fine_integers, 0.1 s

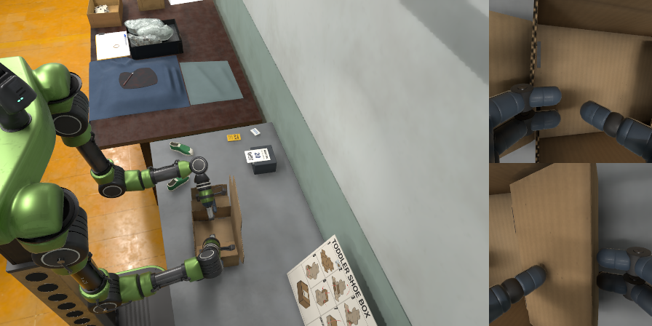R 470 -90 69, 18 21 -96, -5 -97 -22, 42, tips 0 -29 129, 12 30 130, -12 29 130. L 491 91 79, 15 -25 -96, -13 -96 23, 16, tips 0 17 129, 12 -16 131, -12 -15 131. Base. Camera 375 -738 1444, 18 61 -77, 97 -25 3
47045,-9033,6938,-29078,1077,-2606,4163,0,-2925,12910,1152,2994,13018,-1152,2900,13016,49069,9065,7890,28830,-1581,2406,1568,0,1695,12927,1152,-1623,13093,-1152,-1543,13089,0,0,0

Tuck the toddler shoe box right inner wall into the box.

47135,-9457,5070,-31006,1422,-2707,3635,0,-2710,12831,1151,2649,12970,-1151,2691,12965,49119,9014,7491,28741,-1588,2358,1768,0,1702,12921,1152,-1955,13286,-1151,-1692,13149,-2,-1,-1
